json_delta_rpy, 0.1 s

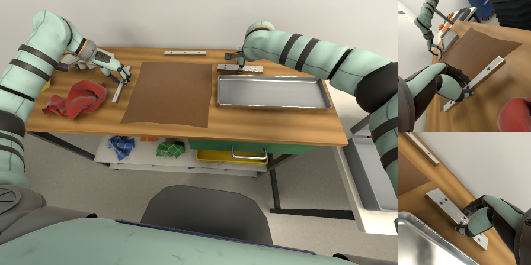R 665 -71 862, 0 0 -100, 100 4 0, 24, tips 12 23 104, 16 59 105, 3 60 105. L 514 356 889, 0 0 -100, -12 99 0, 9, tips 13 -29 104, 20 -49 105, 4 -51 105. Base. Head 8 55. Camera 146 12 1314, 43 8 -90, 14 -99 -2

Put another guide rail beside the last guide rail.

{"right": {"grip": 0.11}, "left": {"position": {"x": 3.2, "y": -5.3, "z": 2.5}, "rotation": {"roll": 0.0, "pitch": 0.1, "yaw": 3.3}, "grip": 0.00}}
